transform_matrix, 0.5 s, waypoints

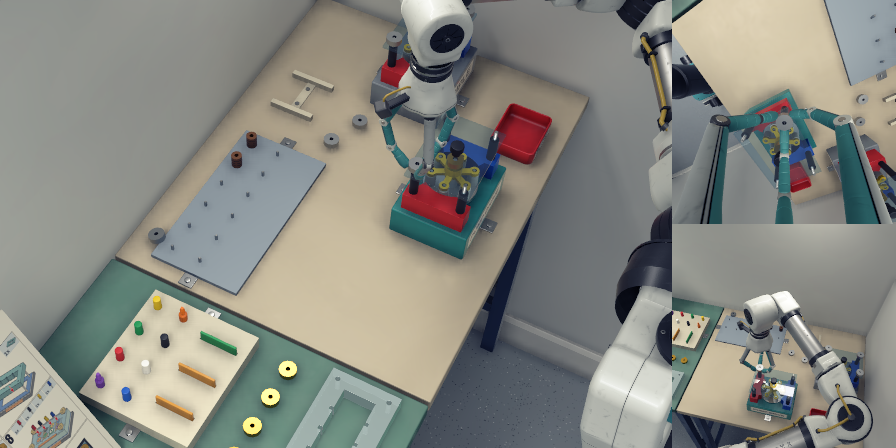R 472 -236 146, 0 0 -100, 60 -80 0, 21, tips 0 -17 199, 16 7 199, -15 9 199. Base. Camera 48 793 1439, 29 -53 -80, -85 -52 4
matrix: 0.800 0.600 -0.004 0.472 0.600 -0.800 0.002 -0.236 -0.002 -0.004 -1.000 0.146; gripper: 0.021; thumb: 0.000 -0.017 0.199; index: 0.016 0.007 0.199; middle: -0.015 0.009 0.199
base: 0.000 0.000 0.000

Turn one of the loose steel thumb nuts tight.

matrix: 0.808 -0.588 0.001 0.471 -0.588 -0.808 -0.001 -0.235 0.002 0.000 -1.000 0.146; gripper: 0.006; thumb: 0.000 -0.006 0.195; index: -0.002 0.000 0.193; middle: 0.000 0.000 0.193
